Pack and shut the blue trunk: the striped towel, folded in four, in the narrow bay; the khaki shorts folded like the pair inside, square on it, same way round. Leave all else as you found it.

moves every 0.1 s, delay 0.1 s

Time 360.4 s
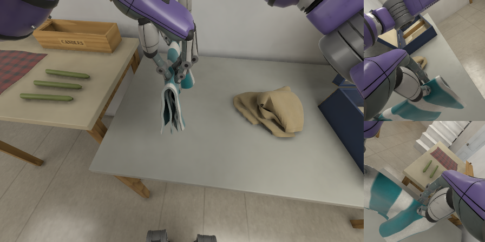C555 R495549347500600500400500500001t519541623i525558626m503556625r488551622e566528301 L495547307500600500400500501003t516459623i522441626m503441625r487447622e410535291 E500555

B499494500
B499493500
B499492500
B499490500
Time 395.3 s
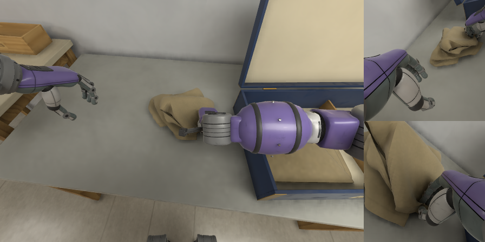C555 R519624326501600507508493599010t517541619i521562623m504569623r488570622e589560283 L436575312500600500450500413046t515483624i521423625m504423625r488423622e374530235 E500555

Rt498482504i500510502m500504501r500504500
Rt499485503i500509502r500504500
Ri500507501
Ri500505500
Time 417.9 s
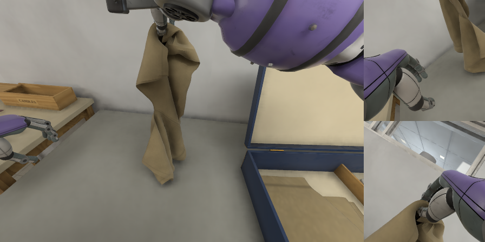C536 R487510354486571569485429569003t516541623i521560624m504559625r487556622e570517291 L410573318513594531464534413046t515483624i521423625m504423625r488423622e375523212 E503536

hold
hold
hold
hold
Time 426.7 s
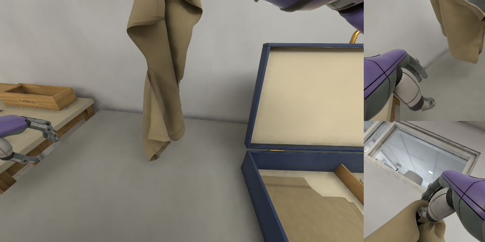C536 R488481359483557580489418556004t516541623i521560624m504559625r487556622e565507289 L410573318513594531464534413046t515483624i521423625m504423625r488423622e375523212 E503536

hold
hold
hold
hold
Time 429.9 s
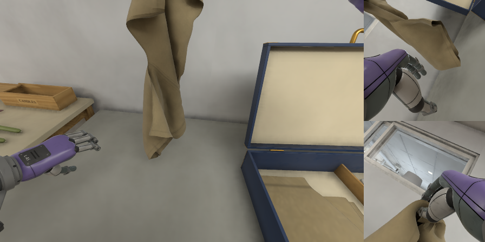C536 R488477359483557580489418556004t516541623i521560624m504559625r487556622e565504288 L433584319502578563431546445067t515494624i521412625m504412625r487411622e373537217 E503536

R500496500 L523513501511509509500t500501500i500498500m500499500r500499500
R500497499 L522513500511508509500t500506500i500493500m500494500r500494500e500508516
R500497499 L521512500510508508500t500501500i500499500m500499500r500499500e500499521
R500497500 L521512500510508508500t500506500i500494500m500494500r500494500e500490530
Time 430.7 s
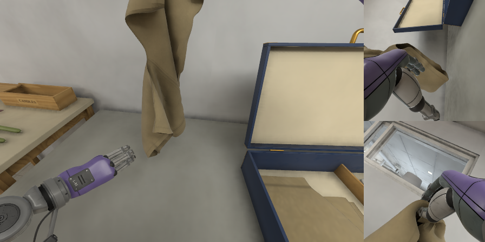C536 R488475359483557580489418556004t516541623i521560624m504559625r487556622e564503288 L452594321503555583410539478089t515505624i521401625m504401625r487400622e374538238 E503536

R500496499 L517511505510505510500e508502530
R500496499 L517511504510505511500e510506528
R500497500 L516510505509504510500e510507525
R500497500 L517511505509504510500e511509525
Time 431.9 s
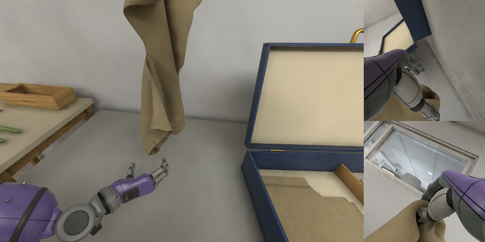C536 R488472359483557580489418556004t516541623i521560624m504559625r487556622e563501287 L472606328504521598400500505090t515506624i521401625m504401625r487400622e387549267 E503536

hold
hold
hold
hold
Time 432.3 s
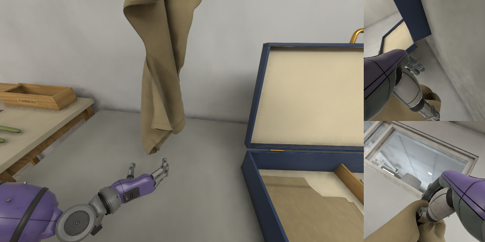C536 R488472359483557580489418556004t516541623i521560624m504559625r487556622e563501287 L472606328504521598400500505090t515506624i521401625m504401625r487400622e387549268 E503536

hold
hold
hold
hold
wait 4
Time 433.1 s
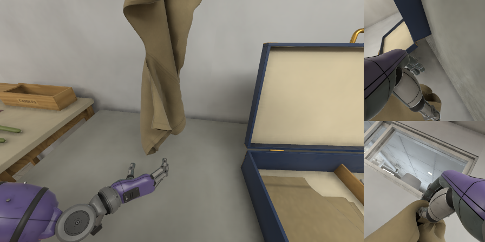C536 R488472359483557580489418556004t516541623i521560624m504559625r487556622e563501287 L472606328504521598400500505090t515506624i521401625m504401625r487400622e387549268 E503536

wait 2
L500499509e500503499
L499498517e500504499
L499498520
L499497520
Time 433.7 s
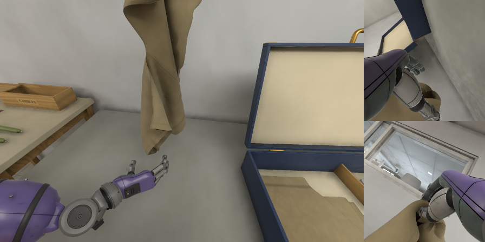C536 R488471359483557580489418556004t516541623i521560624m504559625r487556622e563501287 L472605333504521598400500504090t515506624i521401625m504401625r487400622e388550268 E503536

L500497520
L500498519
L500498519
L499497519
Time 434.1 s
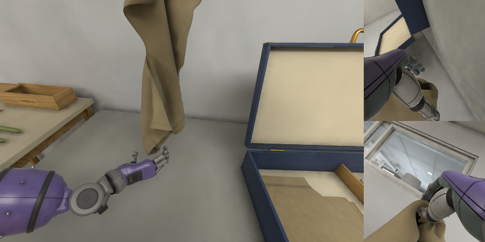C536 R488471359483557580489418556004t516541623i521560624m504559625r487556622e563501287 L472604340504521598400500505090t515506624i521401625m504401625r487400622e389550270 E503536

L499497520e506497508
L500498518e506497508
L500499511e504498505
hold
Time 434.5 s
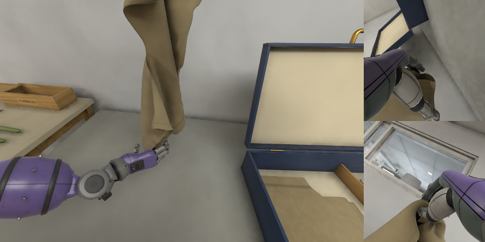C536 R488472359483557580489418556004t516541623i521560624m504559625r487556622e563501287 L472603349504521598400500505090t515506624i521401625m504401625r487400622e392549274 E503536

hold
hold
L500500500
hold
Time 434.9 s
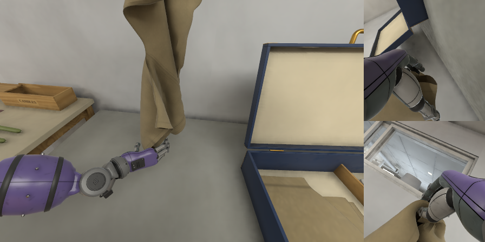C536 R488472359483557580489418556004t516541623i521560624m504559625r487556622e563501287 L472603350504521598400500505090t515506624i521401625m504401625r487400622e392549274 E503536

Lt500499500i500501500r500503500
Lt500494501i500502500m500502500r500506500
Lt500498500i500501500m500501500r500500499
Lt500497500i500501500r500503500
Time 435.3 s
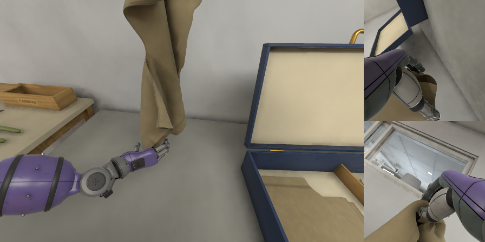C536 R488472359483557580489418556004t516541623i521560624m504559625r487556622e563501287 L472603350504521598400500505088t515504624i521402626m504401625r487403622e392549274 E503536

Lt500493501i500504501m500502500r500503500
Lt500497500i500503500m500504500r500503500
Lt500497500i500501500m500501500r500503500
Lt500503499i501498499m500501500r500499500
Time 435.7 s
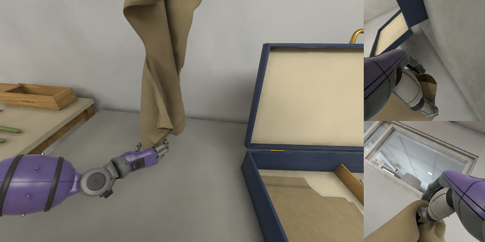C536 R488472359483557580489418556004t516541623i521560624m504559625r487556622e563501287 L472603350504521598400500505078t515498625i520406626m504405625r487406622e392549274 E503536

Lt500499500i501503500m500505500r500503500
Lt500498500m500505500r500502500
Lt500499500i500502500m499500500r500503500
Lt500494500i500502500m499500500r500503500
Lt500489500i499505500m500502500r500503500
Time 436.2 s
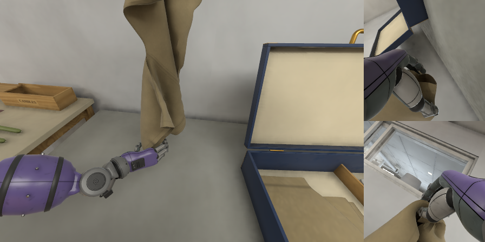C536 R488472359483557580489418556004t516541623i521560624m504559625r487556622e563501287 L472603350504521598400500505074t515497625i521408626m504408625r487409622e392549274 E503536

Lt500486500i499507500m501504500
Lt500488500i500507500m501505500r500503500
Lt500492499i500506500m500506500r500506500
Lt500494499i500506500m500507500r500508500
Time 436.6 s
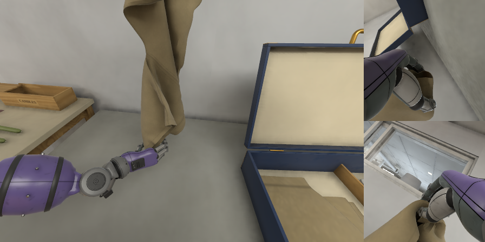C536 R488472359483557580489418556004t516541623i521560624m504559625r487556622e563501287 L472603350504521598400500505057t515485625i521415626m504411625r487412622e392549274 E503536

Li500505500m500507500r500508500
Lt500499500i500504500m500506500r500507500
Li500503500m500504500r500506500
hold
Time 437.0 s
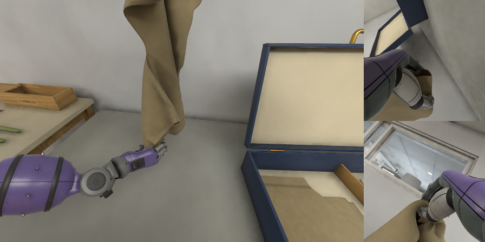C536 R488472359483557580489418556004t516541623i521560624m504559625r487556622e563501287 L472603350504521598400500505044t515479624i521421626m504419625r488421622e392549274 E503536

Lt500502500r500501500
Li500502500m500504500
Lt500497500i500503500m500501500r500503500
Lt500491499i500506499m500502499
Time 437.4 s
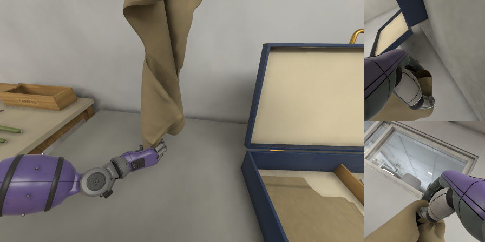C536 R488472359483557580489418556004t516541623i521560624m504559625r487556622e563501287 L472603350504521598400500505044t515481624i521423626m504422625r488425622e392549274 E503536

Lt501488498i500507498m500502499r500504500
Lt501489498i500507499m500504499r500503500
Lt500492499m500504500r500503500
Lt500495499i500504500m500504500r500503500
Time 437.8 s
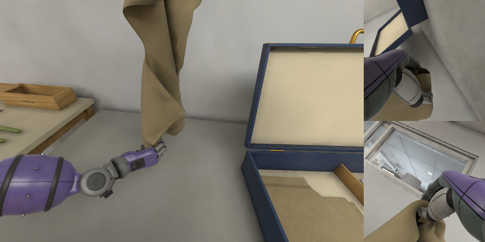C536 R488472359483557580489418556004t516541623i521560624m504559625r487556622e563501287 L472603350504521598400500505027t516470622i521431624m504425624r488429622e392549274 E503536

Lt500496499i500504499m500504500r500503500
Lt500496500i500504500m500504500r500504500
Lt500497500i500503500
Lt500497500i500503500m500503500r500503500
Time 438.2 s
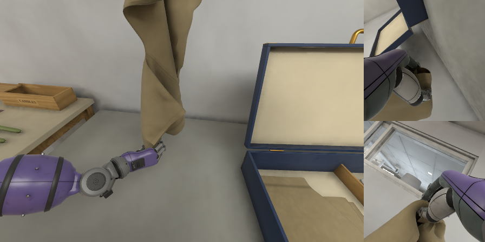C536 R488472359483557580489418556004t516541623i521560624m504559625r487556622e563501287 L472603350504521598400500505017t516464622i521435624m504430624r488432622e392549274 E503536

Lt500496499i500504499m500503499r500503500
Lr500503500
Li500503500m500503500r500503500
Lt500498500
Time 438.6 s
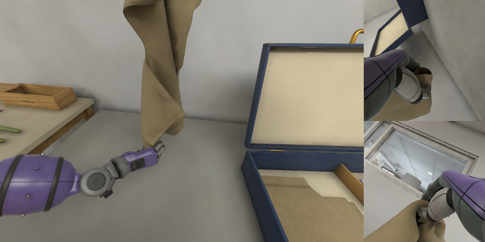C536 R488472359483557580489418556004t516541623i521560624m504559625r487556622e563501287 L472603350504521598400500505009t516460621i521440623m504434624r488436622e392549274 E503536

hold
Lt500497500i500502500m500502500r500502500
Li500502500m500502500r500503500
Li500503500m500502500
Lt500497499i500503499m500502500r500502500
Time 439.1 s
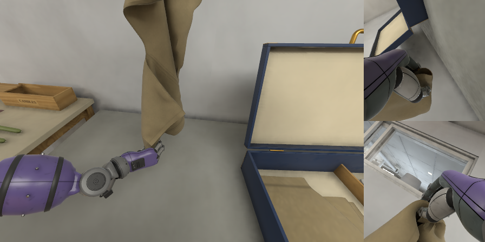C536 R488472359483557580489418556004t516541623i521560624m504559625r487556622e563501287 L472603350504521598400500505003t516458621i521442624m504437624r488440622e392549274 E503536

Li500503499m500502500r500502500
Lt500496499i500503499m500502500
hold
Lm500501500r500501500
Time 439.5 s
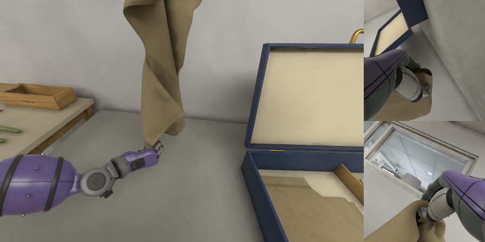C536 R488472359483557580489418556004t516541623i521560624m504559625r487556622e563501287 L472603350504521598400500505002t516457621i521442624m504439624r488442622e392549274 E503536

Lt500496499i500504499m500501500r500501500
hold
Li500505499m500501500r500501500
Lt500495499m500501500r500501500
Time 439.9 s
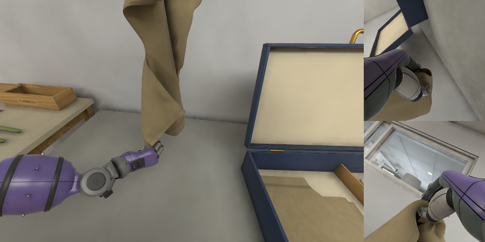C536 R488472359483557580489418556004t516541623i521560624m504559625r487556622e563501287 L472603350504521598400500505001t516457622i521442625m504440624r488443622e392549274 E503536

hold
Li499505498m500502499r500502500
Lt501494498i499506498m500502500
hold
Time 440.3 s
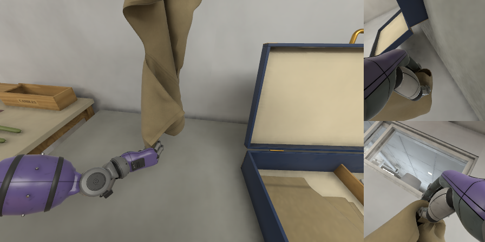C536 R488472359483557580489418556004t516541623i521560624m504559625r487556622e563501287 L472603350504521598400500505000t516457622i521442625m504442624r488445622e392549274 E503536

Lt501494498i500507498
Lr500501500
hold
Lm500502500
Li499507498r500501500
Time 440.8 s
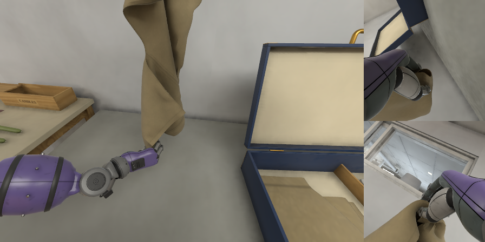C536 R488472359483557580489418556004t516541623i521560624m504559625r487556622e563501287 L472603350504521598400500505000t516457622i521442625m504442624r488446622e392549274 E503536

Lt501493498
Lm500501499
Lt501492497i500508497m500501499r500501500
Lm500502499
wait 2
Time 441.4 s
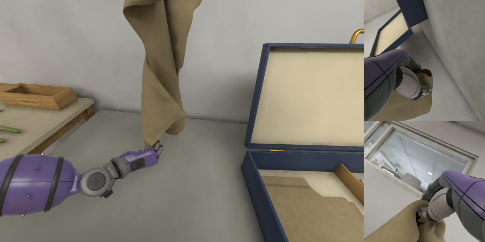C536 R488472359483557580489418556004t516541623i521560624m504559625r487556622e563501287 L472603350504521598400500505000t516457623i521442625m504444624r488447622e392549274 E503536

hold
hold
hold
hold
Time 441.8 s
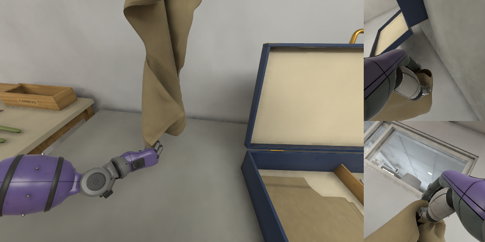C536 R488472359483557580489418556004t516541623i521560624m504559625r487556622e563501287 L472603350504521598400500505000t516457623i521442625m504444624r488447622e392549274 E503536

hold
hold
R502502499 L492491499498499496500
R505505499500501500500 L484482498496498492500
R506506499 L481478498495497490500
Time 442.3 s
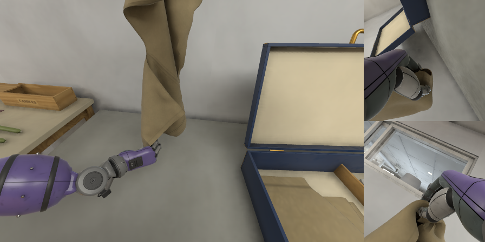C536 R489473359483557580489418556003t516541623i521560624m504559625r487556622e564502287 L468600349504524597400506503000t516457623i521442625m504444624r488447622e389548270 E503536

R505506499500501500500 L482479498495496491500
R506506500500502500500 L482479498495496491500
R506506500 L482479498496497490500
R505506499500501500500 L482479498496497490500
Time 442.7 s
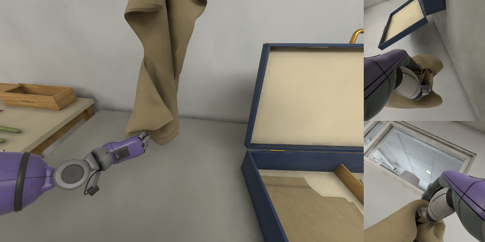C536 R491475359485557581490418556003t516541623i521560624m504559625r487556622e566503288 L461592349503530595402518497000t516457623i521442625m504444624r488448622e384545264 E503536

R505506499500502500500 L481479498495497491500
R506506500 L482479498495497491500
R506506500499502500500 L482480498495496491500
R506506500 L482480498496496491500
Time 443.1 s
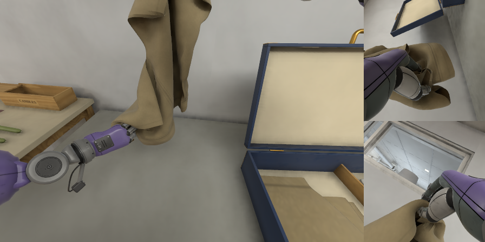C536 R493478359486557581491418557003t516541623i521560624m504559625r487556622e568505288 L453583348503536593405531491000t516457623i521442625m504444624r488448622e379542255 E503536

R505506499500501499500 L481478498496496491500
R505506499 L482480498495497491500
R506506499500502500500 L481479498495497490500
R506506500 L481479498495497490500
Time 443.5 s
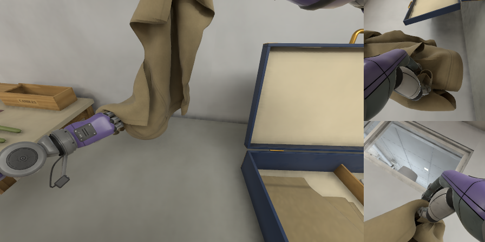C536 R496481358489558581492418557003t516541623i521560624m504559625r487556622e570507288 L444573346504544590412545482000t516457623i521442625m504444624r488448622e375539245 E503536

R506506499500501500500 L482479499496496491500
R507507498500501500500 L486476501496496491500
R509506497 L491474502496497491500
R511506497499500500500 L493472502496497492500
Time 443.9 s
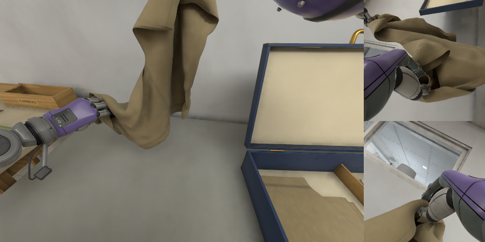C536 R499484358490558581493418557003t516541623i521560624m504559625r487556622e573509288 L438563347506549587421555474000t515457623i521442625m504444624r488448622e374537239 E503536

R510506496 L493472502497496492500
R509506496499500500500e511501495 L494473503497497492500
R509506497499500500500 L494475503497497492500
R509506497499500500500 L493475502496496492500
